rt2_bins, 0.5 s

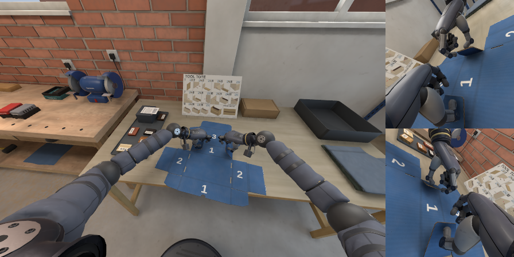R 614 -69 53, 13 24 -96, 48 84 27, 16, tips 19 26 107, 17 70 108, 6 43 74, -10 40 66, -22 39 60. L 618 51 37, 16 -26 -95, -51 80 -30, 17, tips 18 -24 108, 17 -69 107, 6 -43 74, -10 -40 66, -21 -39 60. Base. Head 11 43. Camera 132 16 616, 72 15 -68, 20 -98 0

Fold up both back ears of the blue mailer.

0 130 142 112 133 125 109 204 127 126 129 128 128 128 128 128 128 128 128 128 128 128 128 127 134 136 131 129 120 205 127 128 127 128 128 128 128 128 128 128 128 128 128 128 128 128 128 128 128 128
